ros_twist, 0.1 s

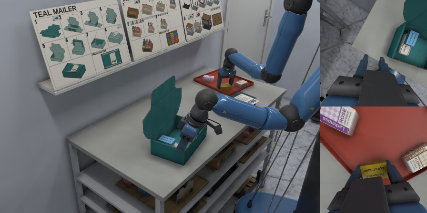R 218 -627 22, 2 -20 -98, -99 -13 0, 69. L 640 165 155, 32 -16 -94, -45 -89 0, 34. Base. Camera 833 1093 840, -11 -87 -48, -99 12 0

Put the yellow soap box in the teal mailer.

right_twist: {linear: {x: 0.002, y: 0.005, z: 0.150}, angular: {x: 0.00, y: 0.00, z: 0.00}}
right_gripper: {position: 0.059}
left_twist: {linear: {x: 0.000, y: 0.000, z: 0.000}, angular: {x: 0.00, y: 0.00, z: 0.00}}
left_gripper: {position: 0.034}
cmd_vel: {linear: {x: 0.000, y: 0.000}, angular: {z: 0.00}}
